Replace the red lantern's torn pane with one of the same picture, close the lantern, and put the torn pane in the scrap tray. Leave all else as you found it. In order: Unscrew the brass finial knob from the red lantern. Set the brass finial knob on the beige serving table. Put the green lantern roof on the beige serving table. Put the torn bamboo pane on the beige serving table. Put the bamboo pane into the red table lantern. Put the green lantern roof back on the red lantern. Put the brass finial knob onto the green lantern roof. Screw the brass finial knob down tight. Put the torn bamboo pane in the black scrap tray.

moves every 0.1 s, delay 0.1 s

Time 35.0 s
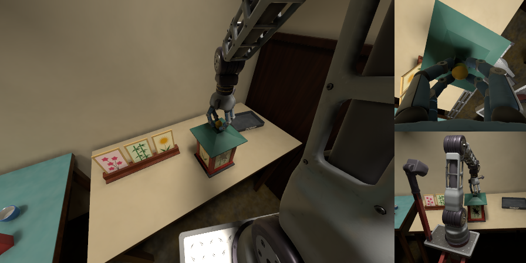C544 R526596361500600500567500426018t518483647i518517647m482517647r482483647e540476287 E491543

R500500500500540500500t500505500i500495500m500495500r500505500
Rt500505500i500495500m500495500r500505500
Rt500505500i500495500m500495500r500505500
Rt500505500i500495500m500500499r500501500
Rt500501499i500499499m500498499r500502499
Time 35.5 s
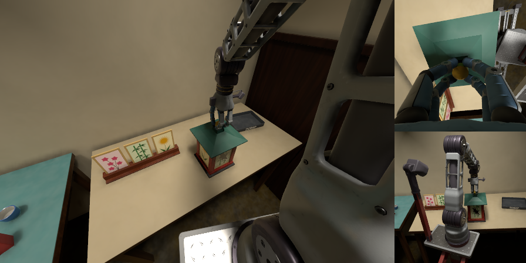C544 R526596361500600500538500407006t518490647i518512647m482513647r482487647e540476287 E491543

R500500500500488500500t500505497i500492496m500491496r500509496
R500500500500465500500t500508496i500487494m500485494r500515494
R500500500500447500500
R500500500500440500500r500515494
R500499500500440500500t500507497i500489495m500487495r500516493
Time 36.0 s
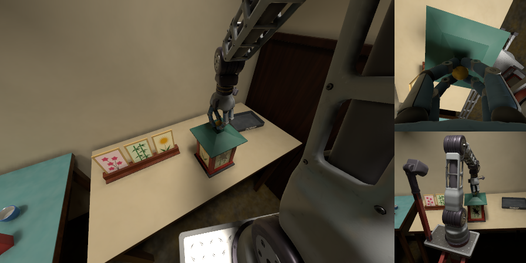C544 R526596361500600500584500446000t519492646i518508645m482511646r482488647e540476287 E491543

R500499499500439500500t500508496i500489495m500485494r500518492
R500499499500439500500t500509496i500487494m500484493r500520491
R500499499500439500500t500510495m500483492
R501499500500439500500i500486493r500521490
R501499500501439500500t499509496
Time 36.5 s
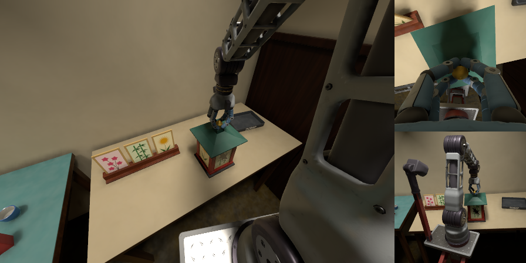C544 R526596361500600499588500547000t520494645i518508645m482508645r482490646e540476287 E491543

R500499500501439500500t499509496i500484493m500485493r500517492
R500499500500439500500t499508496i500486494m500487494r500515493
R500499500500440500500t499509496i500484493m500486493r500517492
R500499500500440500500
R500499499500439500500m500486493
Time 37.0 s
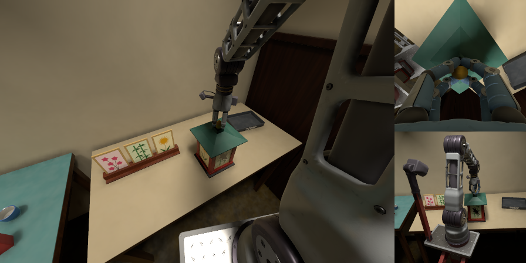C544 R526596361500600500503500600000t520494645i518508646m482507645r482491646e540476287 E491543

R500499500500439500500
R501499500500439500500
R501499500500439500500
R501499500500439499500
R501499500500439499500
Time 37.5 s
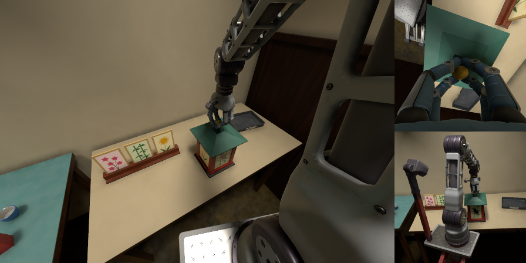C544 R526596361500600500415500552000t520494645i518508646m482507645r482492645e540476287 E491543

R501499500500439500500
R501499500500439500500
R501499500500440500500
R501499500501439500500
R501499500500439500500
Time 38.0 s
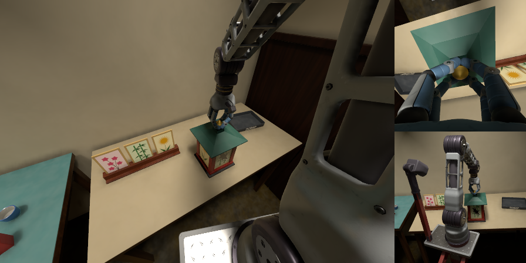C544 R525596361500600499413500451000t520495645i518508646m482507645r482492645e540476287 E491543

R501499500500439500500
R501499501500439500500t499506497i500486493m500488494r500513494
R501498501501439500500t499495500i500499498m500501498r500501498
R501499501501454500500t499482502i500514501m500515501r500486501
R501499501501480500500t499479502i500519501m500519501r500481501
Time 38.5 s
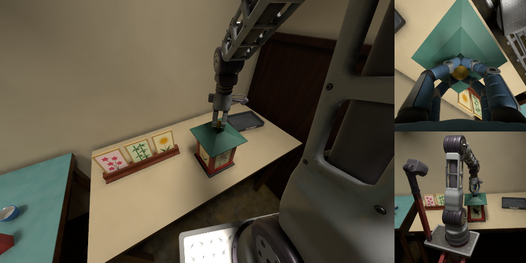C544 R526596361500600500493500400005t520490645i518511645m482510645r482490645e540476287 E491543

R501499500500512500500t499479501i500520501m500521502r500480501
R500499500500540500500t499491500i500512501r500488501
R500500499500557500500t499498500i500504500m500505500r500496500
R501500498500562500500m500499500
R501500497500562500500i500499500m500498500r500501500
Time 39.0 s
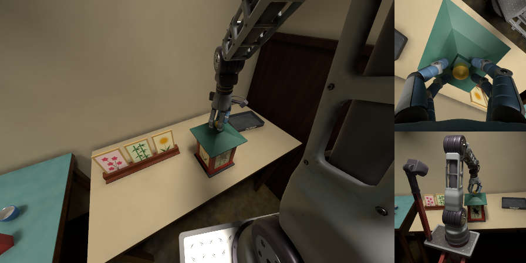C544 R526596361500600500436500424041t518472647i518528647m482529646r482472647e540476286 E491543

R500500497500563500500
R499500496500563500500
R497500496500563500500
R496500497500563500500
R494500498500563500500
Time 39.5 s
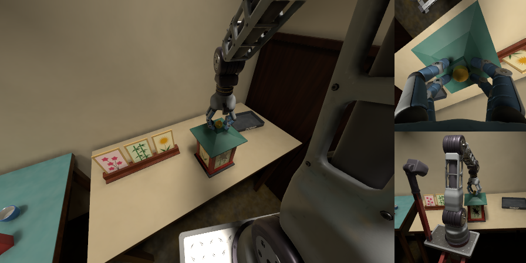C544 R525596359500600500402500522039t518472647i518528647m482528647r482472647e540476285 E491543

R494500500500563500500
R493500502500563500500
R493500504500563500500
R493500506500563500500
R496500507500563500500t500504500i500496500m500497500r500503500
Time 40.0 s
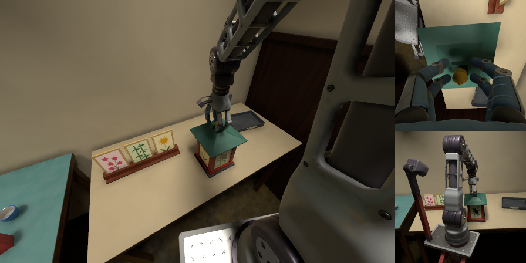C544 R522596360501600499475501597039t518472647i518528647m482528647r482472647e539476287 E491543

R499500509501563500500t500505500i500495500m500495500r500505500
R501500507501550500500t500505500i500495500r500505500
R501501504500526501500t500505500i500495500m500495500r500505500
R501500501500508501500t500505500i500495500m500495500r500505500
R500500500500501500500i500495500m500495500r500505500
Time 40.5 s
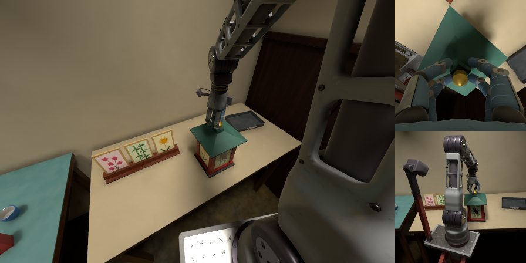C544 R522596363500600500541501591025t518480647i518521647m482522647r482478647e539477289 E491543

Rt500502499i500496499m500496499r500505499
Rt500505497i500491496m500490496r500511496
R500500499500495500500t500501500i500499500m500497500r500504500
R499500496500475500500t500499501i500501501m500497500r500504500
R499499493500452500500i500504502m500496500r500505500
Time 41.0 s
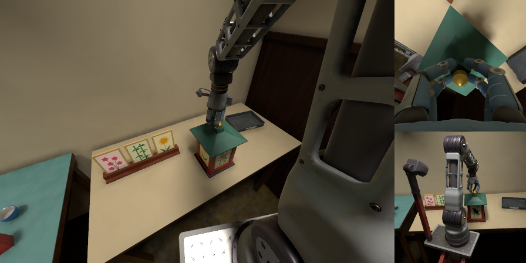C544 R521596362500600500529500596017t518483646i518516646m482521647r482478647e539477288 E491543

R500500491500439500500r500506499
R502500491500436500500m500494499
R504499491500436500500r500507498
R506499492500436500500m500493499
R507499494500436500500m500493498r500508497
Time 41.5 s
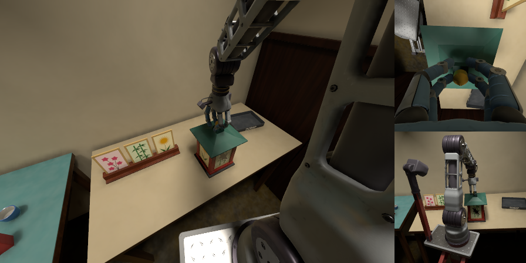C544 R523596358500600500429500570020t518482647i518518646m482521648r482479648e540475284 E491543

R508499496500436500500m500492497
R510499497500435500500m500491497r500508497
R510499499500435500500r500509497
R510499502500436500500m500490497r500509497
R509499504500436499500r500509497
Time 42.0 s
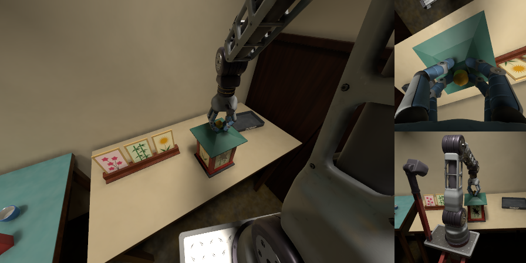C544 R527595357500600500406499467020t518482647i518518646m482521648r482480647e541475283 E491543

R508499506500436499500m500489497r500510497
R507499507500436500500m500488496
R505499508500436500500
R503498509500440500500m500487496r500511496
R501499506500460500500m500487496
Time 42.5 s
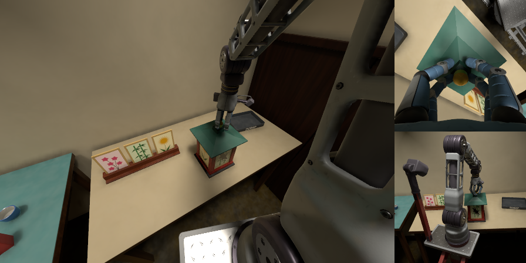C544 R530595360500600499486499401020t518482647i518518646m482521647r482480647e542476286 E491543

R501500502500483500500
R500500500m500486495r500512496
Rm500486495
Rm500485495r500513496
Rr500513495
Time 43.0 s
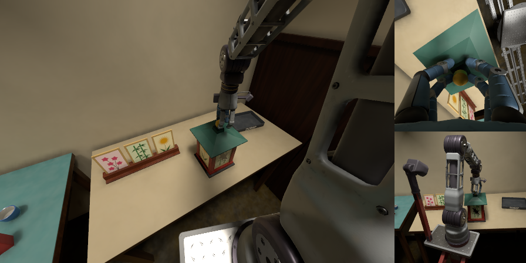C544 R530595361500600499501499400020t518482647i518518646m482520647r482480647e542476286 E491543

Rm500485495r500514495
R499494499m500484495
R496484499m500484494r500515495
R485478495
R467479491m500483494
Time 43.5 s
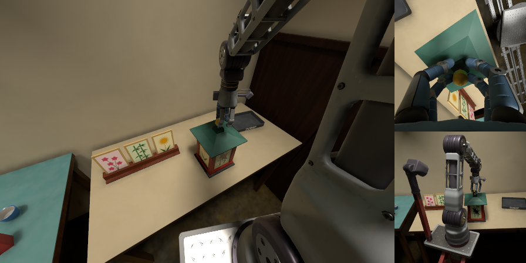C544 R528590360500600499501499400020t518482647i518518646m482520647r482480647e541475283 E491543

R449486485r500516494
R439494483
R436505482m500482494r500517494
R438519482
R444534484500500501500m500482493
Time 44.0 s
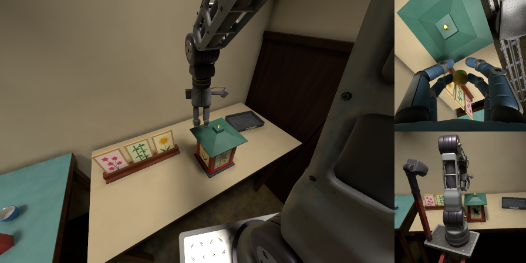C544 R499589352501600500501500400020t518482647i518518646m482520647r482480647e534475281 E491543

R452546486r500518494
R461555489m500481493
R469562492r500519493
R477566494501500501500m500481493
R483568495
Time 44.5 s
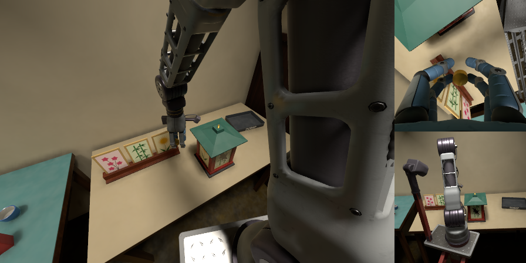C544 R481614347501600500501500400020t518482647i518518646m482520647r482480647e521481292 E491543

R488569497m500480493r500520493
R491570499m500480492
R495566499r500521492
R498558499m500479492
R499546500r500522492
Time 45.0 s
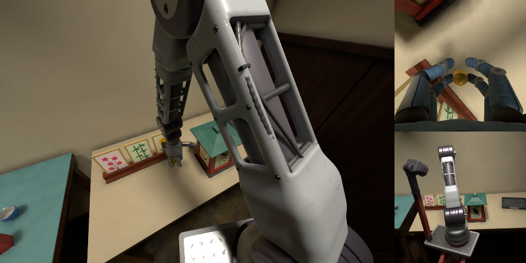C544 R476648345500600500501500400020t518482647i518518646m482520647r482480647e503498311 E491543

R500533500
R500520500t500496500i500504500m500483492r500518492
R500509500t500493500i500507500m500487493r500514493
Rt500490500i500510500m500492494r500509494
Rt500492500i500509500m500494495r500507495
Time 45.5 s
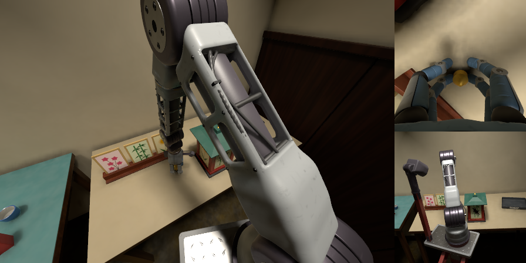C544 R476660345500600501501501400032t518475647i518524647m482520645r482480645e497508319 E491543

Rm500495497r500505496
Rm500496498r500504497
Rm500498499r500502499
Rm500499500r500501500
Rm500501500r500499500
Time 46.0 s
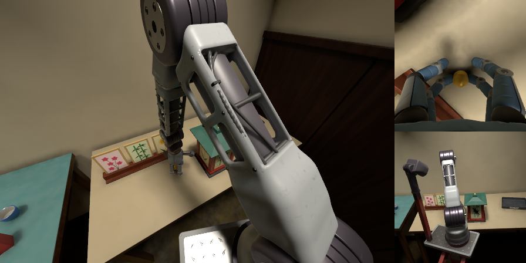C544 R476660345500600501501501400043t518471647i518530647m482522644r482479644e496509319 E491543

Rm500502501r500498501
Rm500503501r500496501
Rm500504502r500495502
Rm500505502r500494502
Rm500505501
